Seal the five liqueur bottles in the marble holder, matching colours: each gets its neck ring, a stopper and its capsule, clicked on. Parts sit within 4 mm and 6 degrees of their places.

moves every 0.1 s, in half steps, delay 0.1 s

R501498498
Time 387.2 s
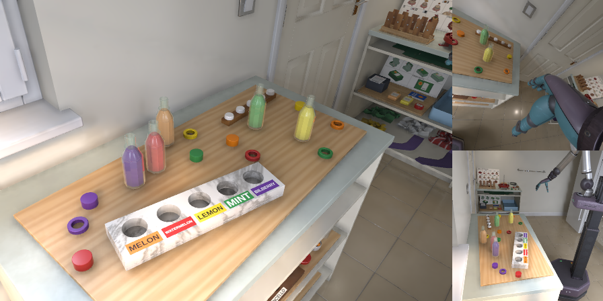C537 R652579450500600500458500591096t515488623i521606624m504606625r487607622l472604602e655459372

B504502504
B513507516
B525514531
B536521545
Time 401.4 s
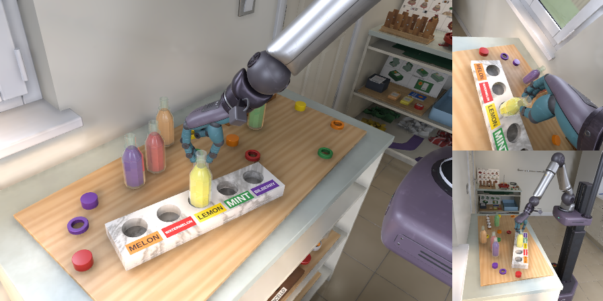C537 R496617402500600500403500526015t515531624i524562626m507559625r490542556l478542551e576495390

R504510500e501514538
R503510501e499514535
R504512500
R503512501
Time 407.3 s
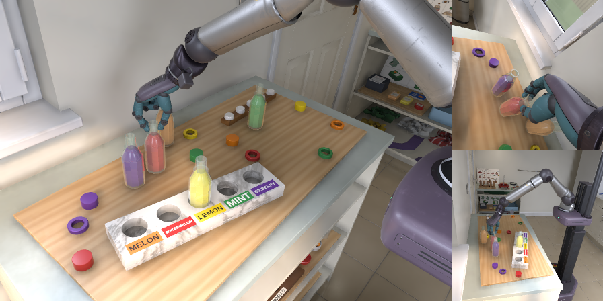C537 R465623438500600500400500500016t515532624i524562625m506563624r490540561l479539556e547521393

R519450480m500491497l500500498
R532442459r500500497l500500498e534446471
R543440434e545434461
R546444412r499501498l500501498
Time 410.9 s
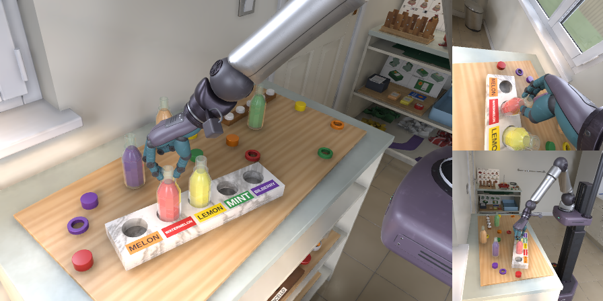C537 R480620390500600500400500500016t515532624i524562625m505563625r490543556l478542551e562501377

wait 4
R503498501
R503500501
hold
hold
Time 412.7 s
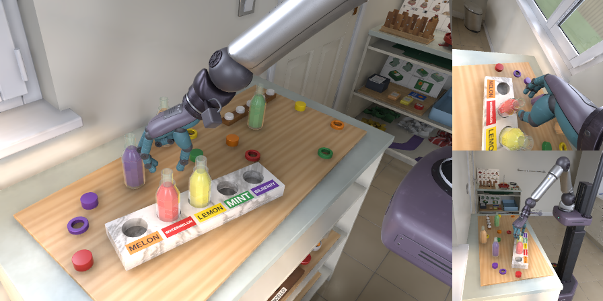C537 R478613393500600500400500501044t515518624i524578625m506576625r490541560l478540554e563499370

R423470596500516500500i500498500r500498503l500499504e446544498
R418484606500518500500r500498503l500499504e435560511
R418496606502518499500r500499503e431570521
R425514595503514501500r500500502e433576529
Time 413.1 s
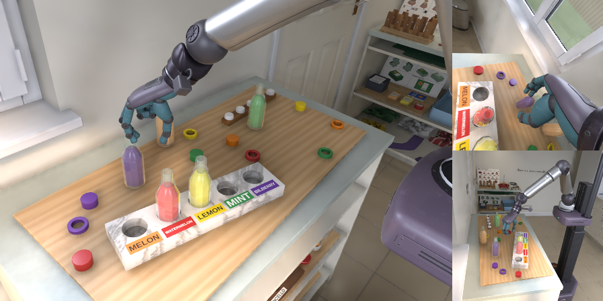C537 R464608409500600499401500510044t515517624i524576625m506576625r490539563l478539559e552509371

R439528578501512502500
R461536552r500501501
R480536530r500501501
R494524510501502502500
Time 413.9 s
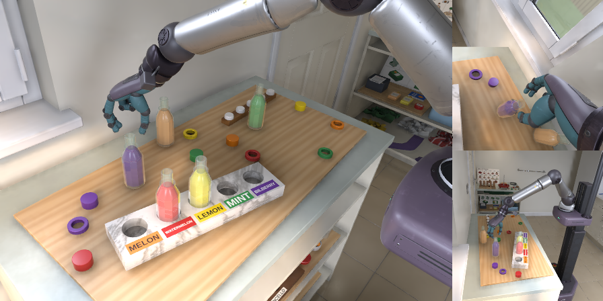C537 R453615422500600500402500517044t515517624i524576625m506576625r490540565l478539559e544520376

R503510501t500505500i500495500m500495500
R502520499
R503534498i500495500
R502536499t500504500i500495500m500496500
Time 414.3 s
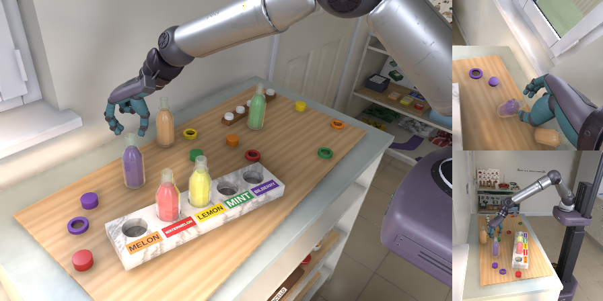C537 R453618422500600500402500517035t515522624i524571625m506571625r490540565l478539559e543521377

R504534500i500495500m500496500
R504524500t500504500i500495500m500496500
Rt500504500i500495500m500496500
R503504501t500504500i500495500m500496500
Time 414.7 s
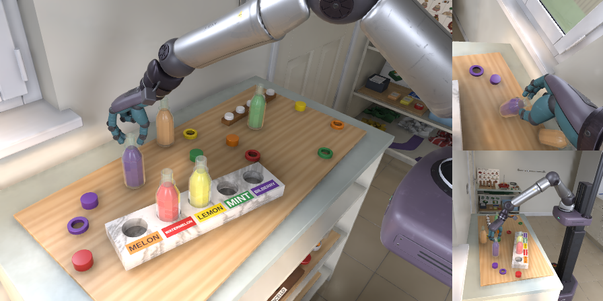C537 R453623422500600500402500517026t515526624i524565625m506567625r490540565l478539559e542523378

Rt500504500i500495500m500496500
Rt500504500i500499500m500496500
Rt500502500i500501500m500495500
Ri500498500m500499500
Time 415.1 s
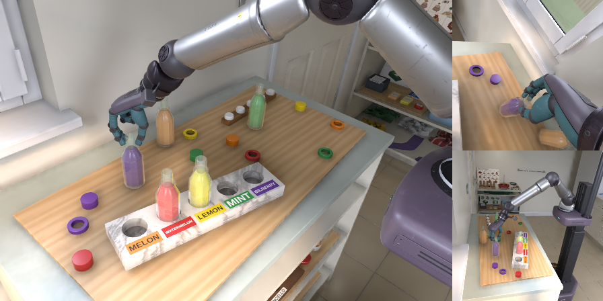C537 R453624422500600500402500517020t515528625i524564626m507563626r490540565l478539559e542524378

Rt501509497i499493498m500497498r500500499l501500499
Rt501516495i498490497m499494497r500500497l501500497
hold
Ri499491497r500500497
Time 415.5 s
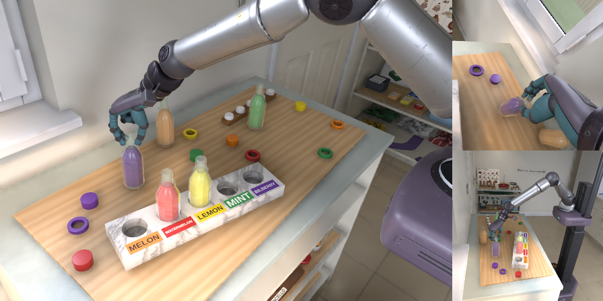C537 R453624422500600500402500517017t514530624i523562625m506562625r490540563l479539557e542524378

Rt502514496r500500497l501500498
Rl501501498
R503496501r500500497l500501498
Rm500494498l500500498
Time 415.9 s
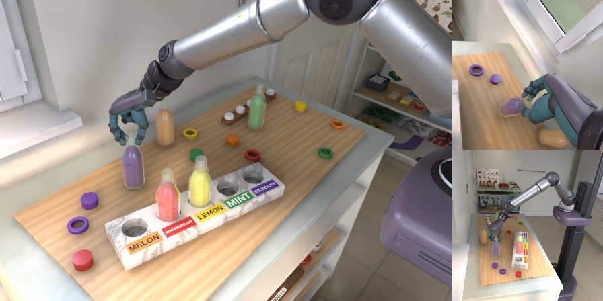C537 R453624422500600500402500517016t514530624i524562625m506562625r491540560l479540555e542524378

Rr499501497l500500498
R504496500
hold
Rr500501499l500501499
R503496501
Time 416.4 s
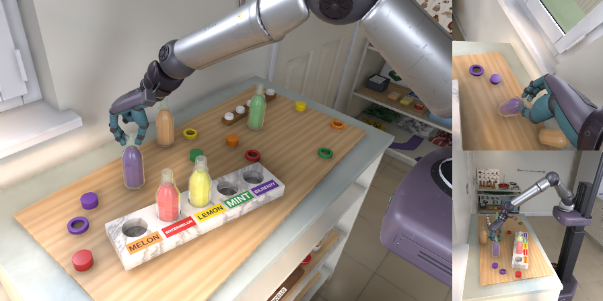C537 R453624422500600500402500517016t514530624i524561625m506561625r490541557l479540552e542523378

R503488501t503515495i498491497r500501499l500501499
R505476502
R519458501500502500500t503516495i498490497m500494497r500501499l500501499
R544444500500504500500
R576438501500508500500t503518495i497489497m500492497r500501499e551428492
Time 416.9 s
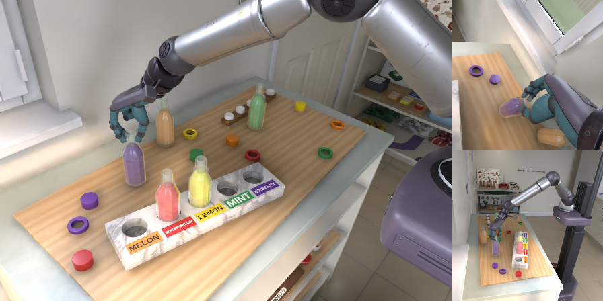C537 R455620423500600500402500518016t515531624i524562625m506561625r490542556l478542551e544519376

R605444503500510500500t503520494i497487496m500492497e570414497
R627454506500512500500t503520493m500492496e582412502
R640464504500512500500i498487495e588418501
R644470503500514500500
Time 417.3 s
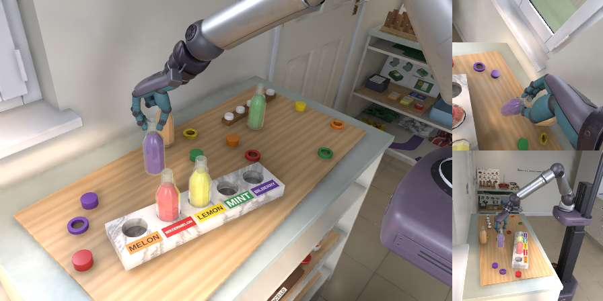C537 R472611423500600501403500524016t515531624i524562626m506561625r490543556l478542551e558504376

R644474503499514498500
R645476505499514498500
R645480505499514498500
R645484505500514500500
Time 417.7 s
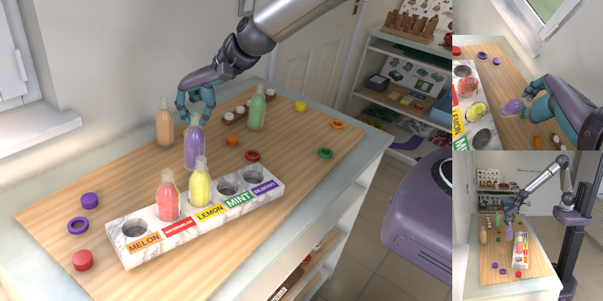C537 R497607424500600500405500532016t515531624i524561625m506561624r490543556l478542551e575493376

R645488505500514500500
R635500504499512498500
R619516504499510498500
R588532501499508498500
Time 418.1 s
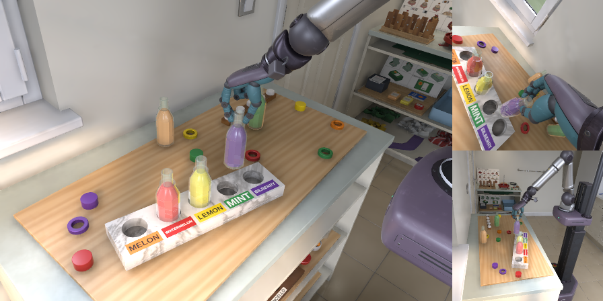C537 R521605424500600500408500540016t515531624i524561625m506561624r490543556l478542551e590486377

R552540503
R524534502500502500500
R510520501
hold
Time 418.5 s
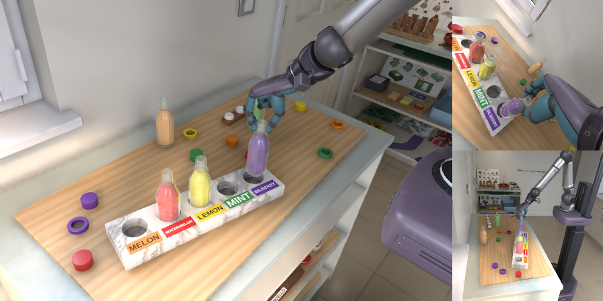C537 R529612425500600500409500542016t515531624i524561625m506561624r490543556l478542551e589487380

hold
hold
hold
hold
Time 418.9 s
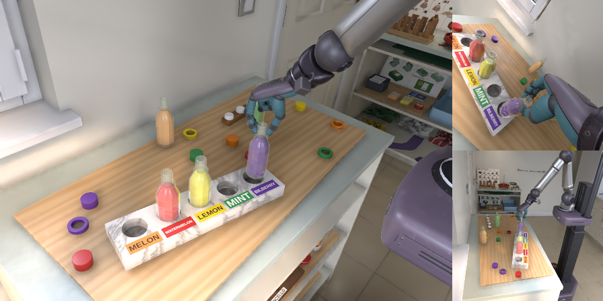C537 R529612425500600500409500542016t515531624i524561625m506561624r490543556l478542551e589487380

hold
R501498497
R501500497
hold
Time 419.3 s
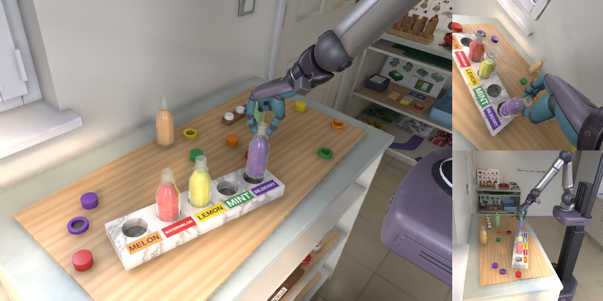C537 R529612425500600500409500542016t515531624i524561625m506561624r490543556l478542551e589487380

hold
hold
R503498498
R501500497
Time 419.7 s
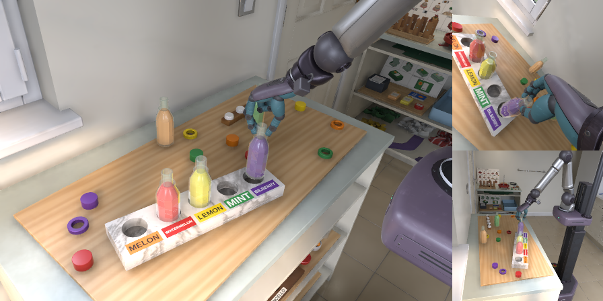C537 R529613424500600500409500542016t515531624i524561625m506561624r490543556l478542551e588487380

R500504496
R500508496
R500510496
R501512497
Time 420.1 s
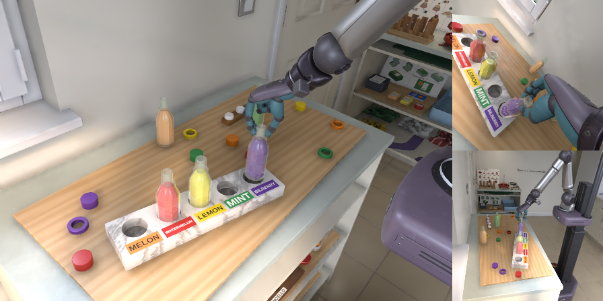C537 R529614424500600500409500542016t515531624i524561625m506561624r490543556l478542551e586488380

R502512499
R503512501
R504512500
R504512500
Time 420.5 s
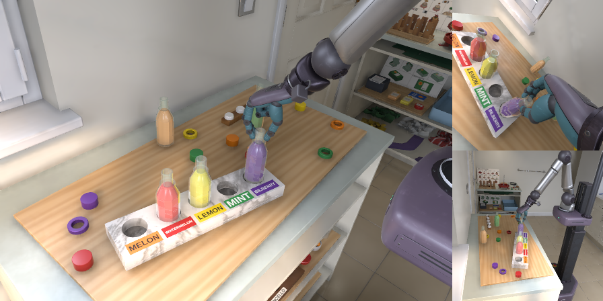C537 R528616424500600500409500542016t515531624i524561625m506561624r490543556l478542551e583489380

R503512501
R503512501
R502512499t502520493i498487495m500493497
R502510499
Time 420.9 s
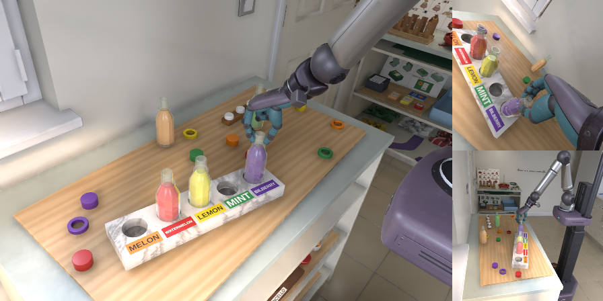C537 R529619424500600500409500542016t515531624i524561625m506561624r490543556l478542551e580491380

R503510498
R504508500
hold
R503500501
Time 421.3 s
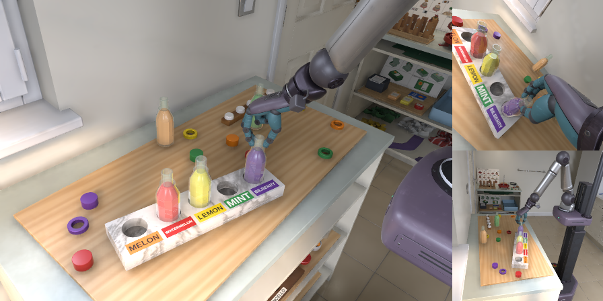C537 R529621424500600500409500542016t514531624i525561625m506562625r490543556l478542551e578492381

hold
hold
Rt503516495i497490496m500493497
Rt501506499i499496499m500497499
R502494499t500499500i500501500m500501500
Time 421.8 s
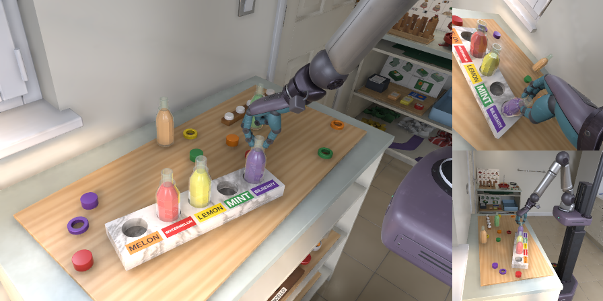C537 R529621424500600500409500542016t514531624i524561625m507562625r490543556l478542551e578492381

R502486499t500497500i501503500m500503500
R503468501t500496500i500505500m500505500
R504450507t501487500i500515500m500514500r500498503l500499501
R508442530500504500500t501490500i499513500m500512500r500498506l501498505
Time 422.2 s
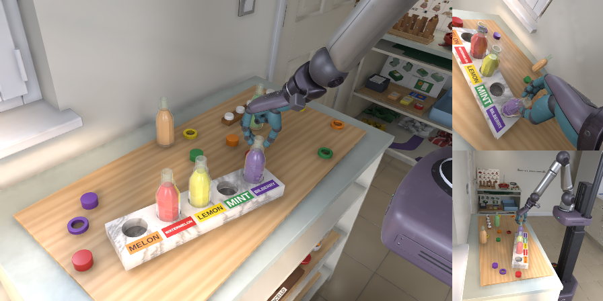C537 R528619424500600500409500542022t514527624i525564625m507565625r490543556l478542551e580491380

R509440561500508500500i499508500r500499504l500498504
R510452595500514500500m500502500r499501505l501498504
R512466619500516500500r500500505l501498503
R514480630500518500500r500499505l501499503
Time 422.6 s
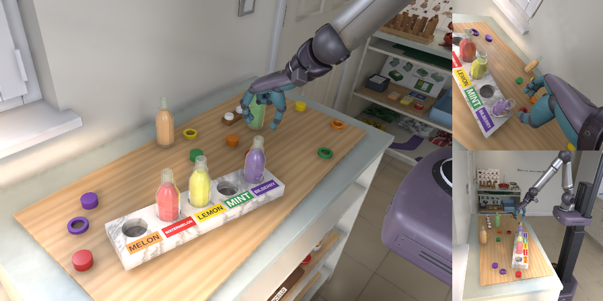C537 R529609435500600500412500547044t515518624i524576626m507577625r490541562l479539556e589488384

R515486636500518500500
R515490636500520500500
R515492636500520500500l500501501
R515496636500520500500e462538558
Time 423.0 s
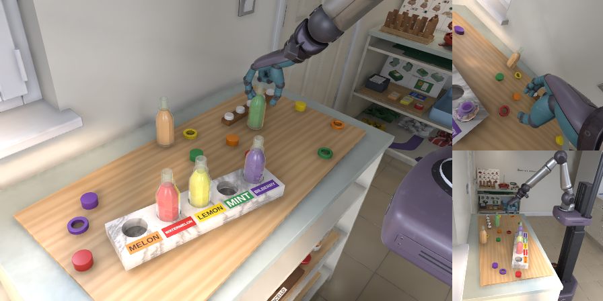C537 R531607458500600499417500556044t515517624i524576626m507576625r490540566l479538558e582493391

R515498636502518499500e462542563
R515504636503518501500l500500501
R515510632501518502500
R512524615501516502500
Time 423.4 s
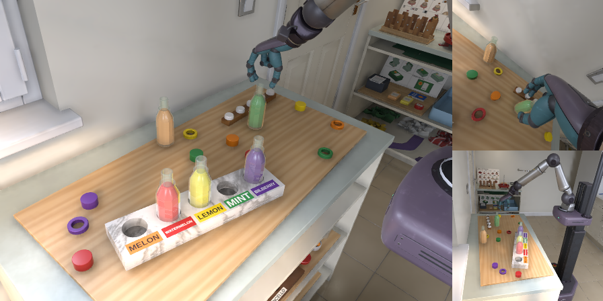C537 R533607479500600500423501564044t515517624i524576626m507576625r490540566l479539559e577498399

R511534593501514502500
R508540560
R506536531
R501524511502502499500
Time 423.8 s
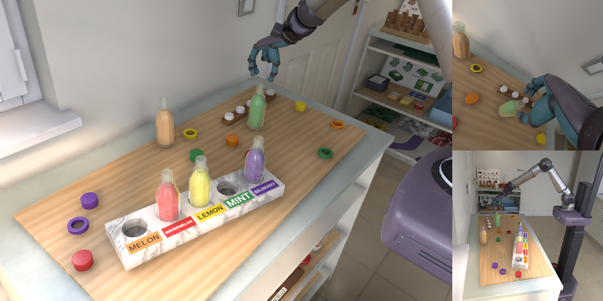C537 R535613497500600499429500570044t515517624i524576626m507576625r490540566l479539560e572509412

R501512502
hold
hold
hold
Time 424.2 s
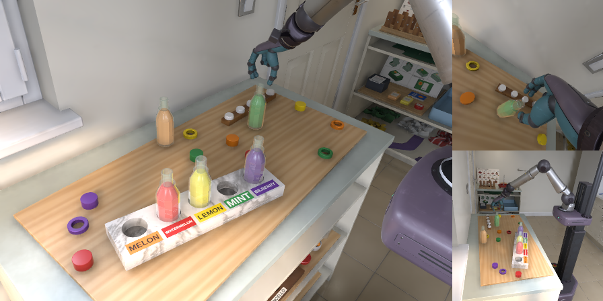C537 R535615498500600500430500571044t515517624i524576626m507576625r490540566l479539560e571510412

R501510497t500505501i500495500m500496501
R501522497
R501534497t500505500i500495500m500495500
R502538499t500505500i500494500m500494500
R502534499t500506500i500494500m500494500
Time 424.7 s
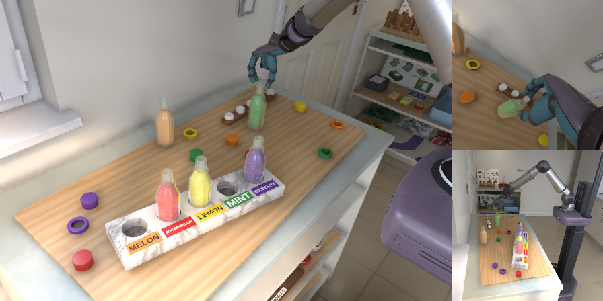C537 R535619498500600500430500571034t515522625i524571626m507572626r490540566l479539560e571512414

R502524499i500494500m500495500
Rt500505500i500494500m500494500
R502504499t500506500i500494500m500494500
Ri500494500m500494500
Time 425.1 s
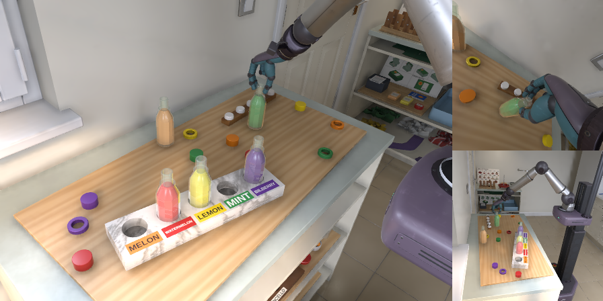C537 R535623498500600500430500571021t515528625i524564626m507564626r490540566l479539560e571513416

Rt500502499i500498499m500499499
Rt501510497i499495498m499495498r500500499l500500499
Rt502519494i498491497m499492496r500500497l501500497
Rt503524492i498488496m499489495
